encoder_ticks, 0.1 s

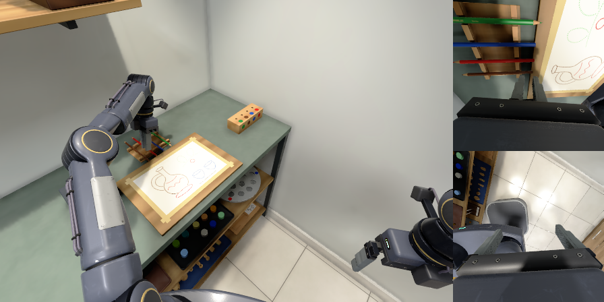R joints -16 -21 -8 126 -23 80 13, 241 -270 165, 0 0 -100, 0 -100 0, 110. L joints 26 58 34 35 -52 107 -40, 557 431 72, -31 3 -95, -50 -86 14, 16. Torso joints 450. Base. Camera 52 17 626, 69 14 -71, 20 -98 0
1868,1804,1955,3477,1784,2955,2199,110,2346,2703,2435,2448,1452,3268,1596,16,450,0,0,2048

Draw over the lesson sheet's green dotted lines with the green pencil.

1868,1804,1954,3478,1783,2952,2199,110,2377,2701,2486,2448,1493,3263,1733,16,451,0,0,2048
